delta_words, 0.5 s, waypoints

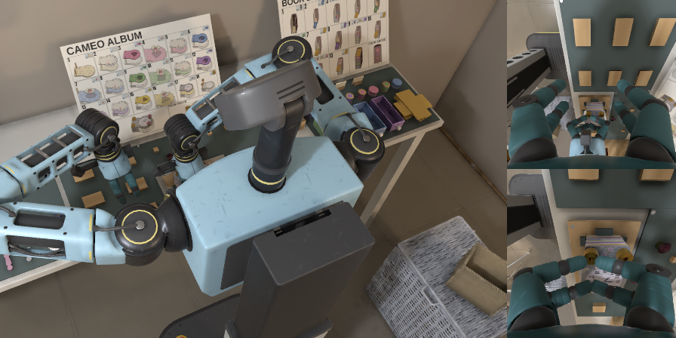R -26 1150 788, 12 99 7, -48 0 88, 8, tips 19 -12 109, 19 12 109, -19 6 108, -19 -6 108. L -187 1065 715, 16 98 8, -45 0 89, 70, tips 19 43 131, 19 -43 131, -19 -43 131, -19 43 131. Base. Camera 1204, 10 80 59, 99 -12 0

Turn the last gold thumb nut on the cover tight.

R left 4 down 2 near 24 cw 74 close 8t500505496i500491495m500493495r500507495 L right 0 close 1t500500500i500500500m500500500r500500500 B500500500
